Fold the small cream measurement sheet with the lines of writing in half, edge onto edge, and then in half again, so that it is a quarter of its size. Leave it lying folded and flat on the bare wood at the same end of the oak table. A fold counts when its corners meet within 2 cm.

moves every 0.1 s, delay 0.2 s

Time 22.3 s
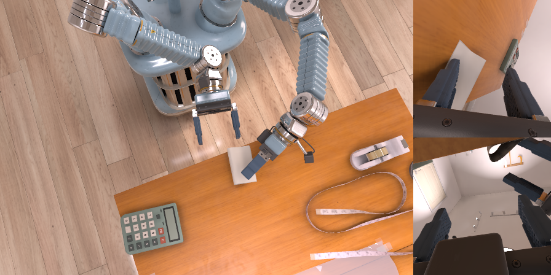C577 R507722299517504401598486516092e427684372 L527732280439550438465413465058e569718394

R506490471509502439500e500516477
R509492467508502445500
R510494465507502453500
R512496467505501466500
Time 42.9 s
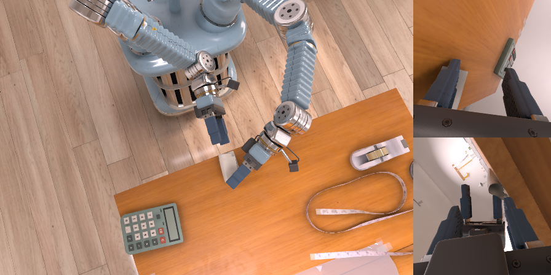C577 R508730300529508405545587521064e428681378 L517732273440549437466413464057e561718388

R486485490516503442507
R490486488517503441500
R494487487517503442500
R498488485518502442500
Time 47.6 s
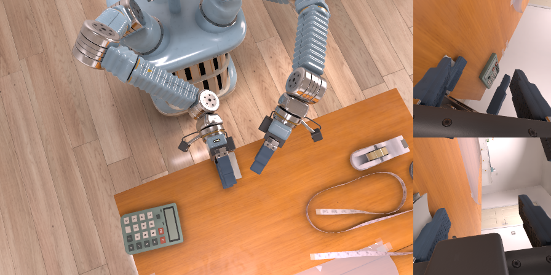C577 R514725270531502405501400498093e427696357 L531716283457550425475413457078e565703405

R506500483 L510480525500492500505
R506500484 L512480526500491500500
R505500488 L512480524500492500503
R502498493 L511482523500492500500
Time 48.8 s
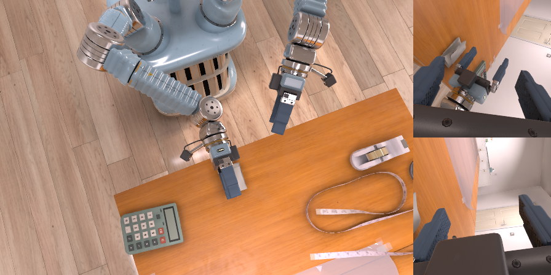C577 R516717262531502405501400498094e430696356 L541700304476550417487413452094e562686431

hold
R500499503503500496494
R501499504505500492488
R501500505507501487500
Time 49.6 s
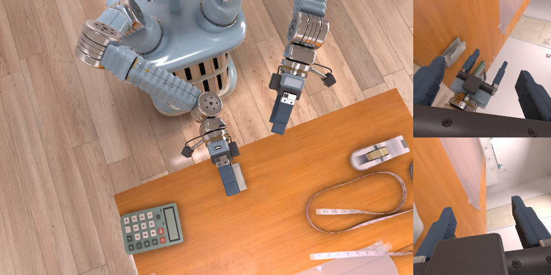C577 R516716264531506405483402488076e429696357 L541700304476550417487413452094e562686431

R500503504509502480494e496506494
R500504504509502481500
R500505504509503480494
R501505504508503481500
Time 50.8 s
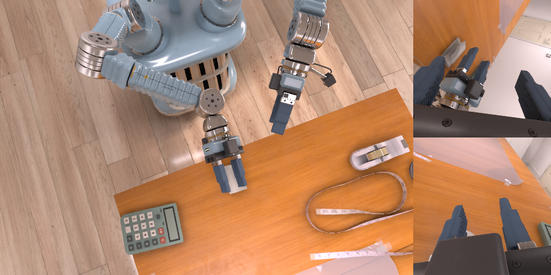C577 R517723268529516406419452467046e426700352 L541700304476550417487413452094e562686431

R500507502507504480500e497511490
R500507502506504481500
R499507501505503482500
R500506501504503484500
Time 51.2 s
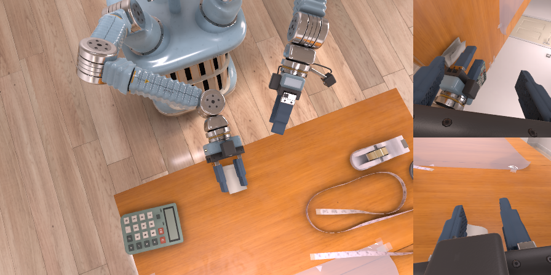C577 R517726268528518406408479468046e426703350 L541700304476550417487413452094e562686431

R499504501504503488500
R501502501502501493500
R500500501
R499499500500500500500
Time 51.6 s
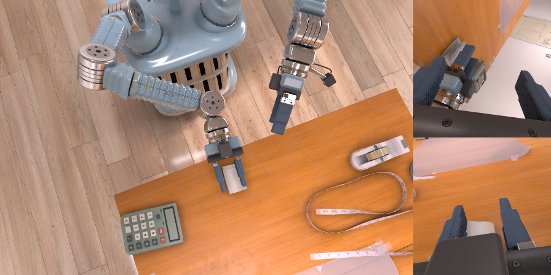C577 R517729269528518406404499471046e425707347 L541701304476550417487413452094e562686431

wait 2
R500498501
R500501501
R500507502
R500512502
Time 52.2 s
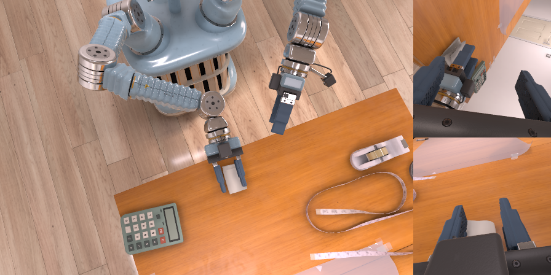C577 R517729268528518406404500471046e425707347 L540700304476550417487413452094e562686431

R500512502
R500510501
R500508500500500501500
R500506500499500502500
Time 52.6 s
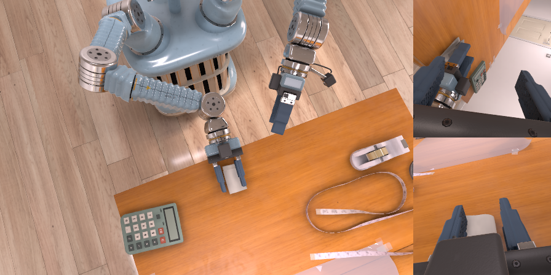C577 R517733269528518406404500471046e425708346 L541701304476550417487413452094e562686431

R500503501499500502500
R499501503499500502500
R498499505
R498498508
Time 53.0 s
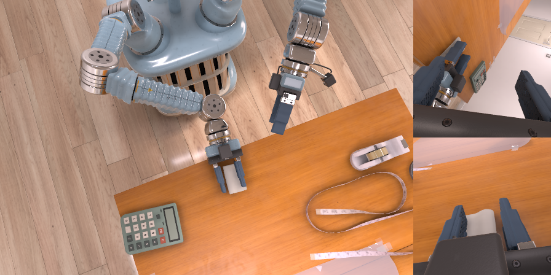C577 R518736269528518406404498471046e426709345 L541701304476550417487413452094e562686431

R497499511
R496499514499500500500
R495499514498500499500
R496498512496500498500
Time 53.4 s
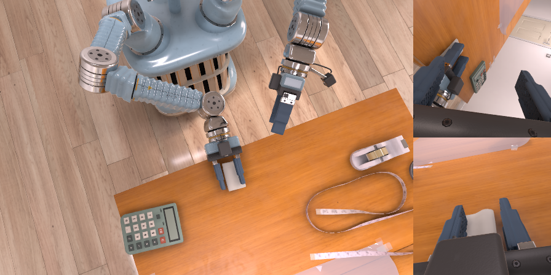C577 R517737271528518406404496471046e425708346 L540701304476550417487413452094e562686431

R497499509494500498500
R498499506493500497500
R498500504492500495500
R499499502493500495500
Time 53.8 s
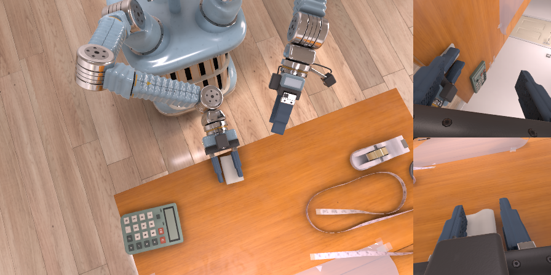C577 R515737276528513405404497471046e423707347 L541701304476550417487413452094e562686431

hold
hold
hold
R501499501500500500494
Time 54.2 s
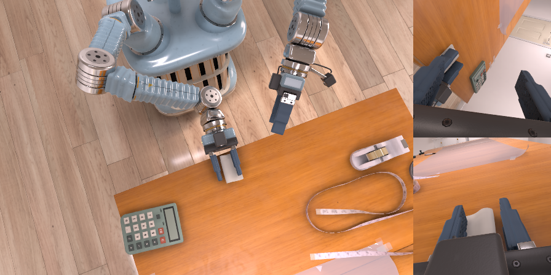C577 R515737277529503404404500471046e423709345 L540701304476550417487413452094e562686431

R502499501500500500489
R503499502
R503499502501500501496
R503498502500500504500
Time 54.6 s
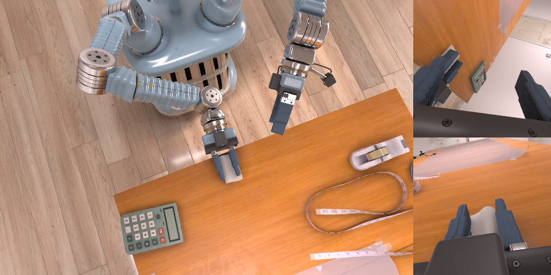C577 R516737277529503404404500471035e424710345 L540700304476550417487413452094e562686431

R503497501499500506497
R503497501498500507500
R502497501498500506496
R502498502498500506500
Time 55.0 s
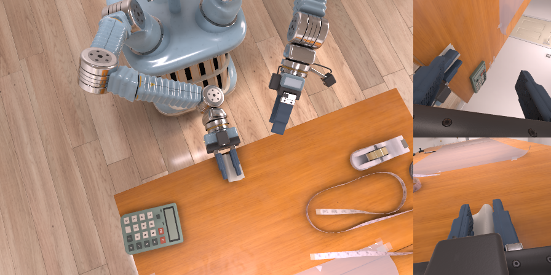C577 R517737277528504404404496471029e425709345 L540701304476550417487413452094e562686431

R502498502499500505500
hold
hold
hold
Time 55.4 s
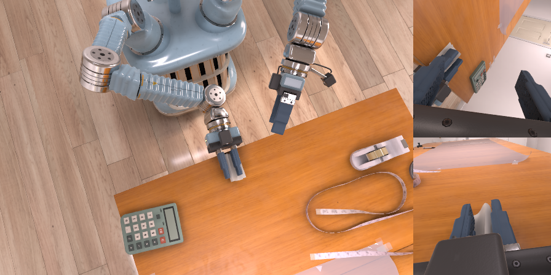C577 R518736278528504404405488472025e426708346 L540700304476550417487413452094e562686431

R499499500501500500505
R498499500503500499514
R496499499507500498500
R494500498509500498507
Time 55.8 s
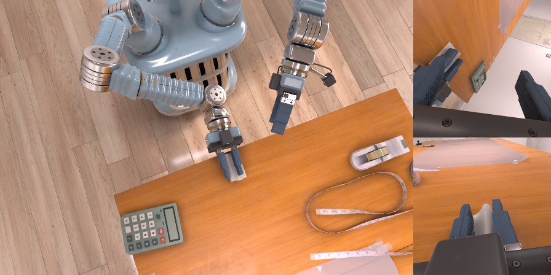C577 R518736278528505404405487472035e427708346 L540700304476550417487413452094e562686431

R494499496509501498500
R495499495508501498500
R499499493506500498500
R500499491503500499500
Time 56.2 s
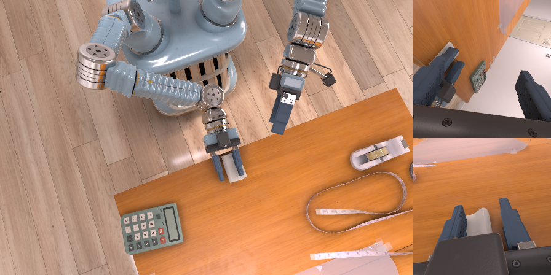C577 R516736276528515405404493471046e424706347 L540700304476550417487413452094e562686431

R502499488
R503499488
R503498489
R503498492
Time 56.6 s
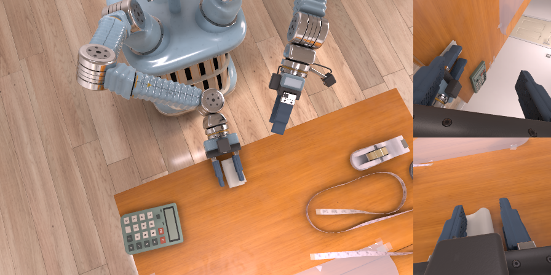C577 R516737272528518406404495471046e424707347 L541700304476550417487413452094e562686431

R501498495
R501498498
R500499499
R500499500
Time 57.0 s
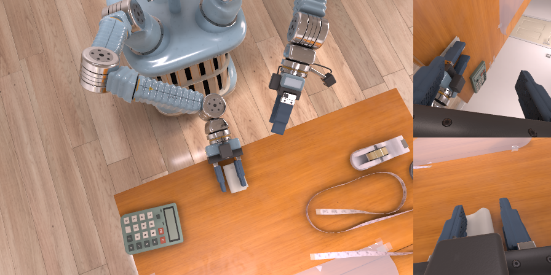C577 R518736269528518406404495471046e426708346 L541701304476550417487413452094e562686431

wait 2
R499496501
R499494501501500499503
R499489501e498501500
R498486502500500499507
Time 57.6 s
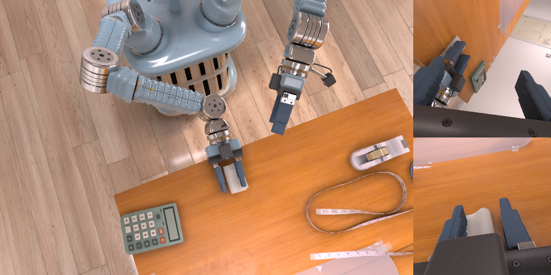C577 R518736269528518406404495471046e426708346 L541701304476550417487413452094e562686431

R497481504
R495478506500500499510
R493474511
R490473515500500500512
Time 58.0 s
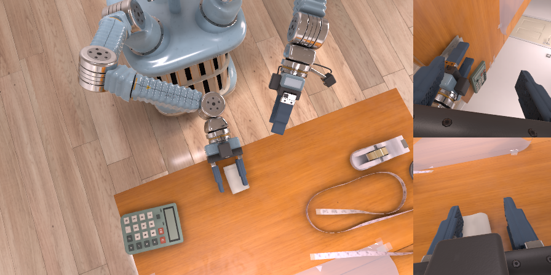C577 R517732269528518406404497471057e425707347 L540701304476550417487413452094e562686431

R487471521
R486471526500500499509
R484473530
R485476532500500499506
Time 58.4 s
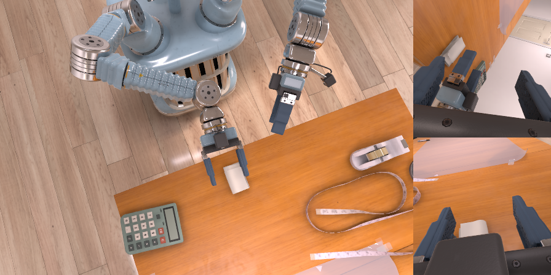C577 R514722275528518406404497471079e421701352 L540701304476550417487413452094e562686431

R485480531
R487483529
R490488524
R493491518
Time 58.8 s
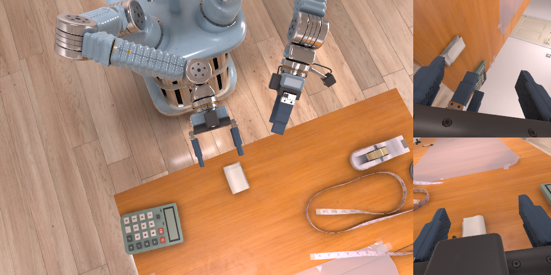C577 R508713286529518406404498471094e414692362 L540700304476550417487413452094e562686431

R497495510
hold
hold
hold
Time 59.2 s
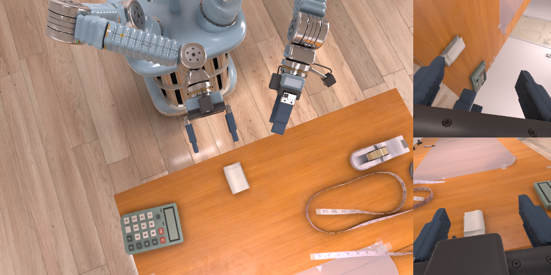C577 R505710294529518406404498471094e411688369 L540700304476550417487413452094e562686431

hold
hold
hold
hold
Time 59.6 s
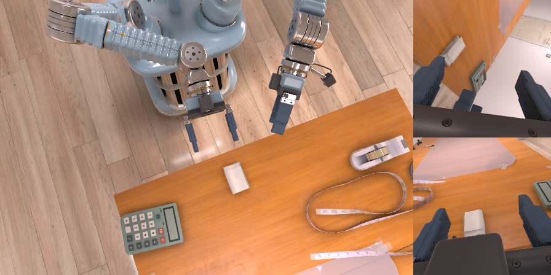C577 R505710294528518406404498471094e411688369 L540701304476550417487413452094e562686431

hold
hold
hold
hold
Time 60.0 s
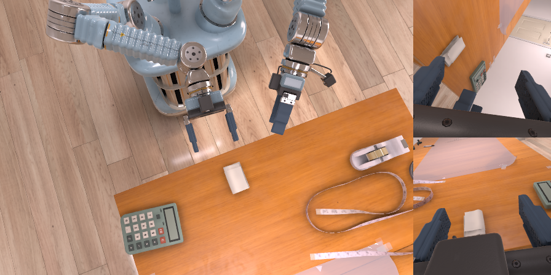C577 R505710294528518406404498471094e411688369 L540701304476550417487413452094e562686431

done
